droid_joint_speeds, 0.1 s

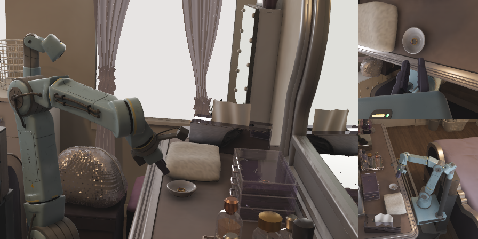R joints 33 -17 2 112 12 91 99, 357 -36 93, 45 44 -78, 36 -89 -29, 18. Torso joints 343. Base. Camera 438 -1130 537, -4 96 -27, 100 6 6

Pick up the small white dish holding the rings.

[0.25, 0.01, 0.15, 0.27, 0.37, -0.39, 0.73, 0.75, 0.000, 0.000, 0.000, 0.00]
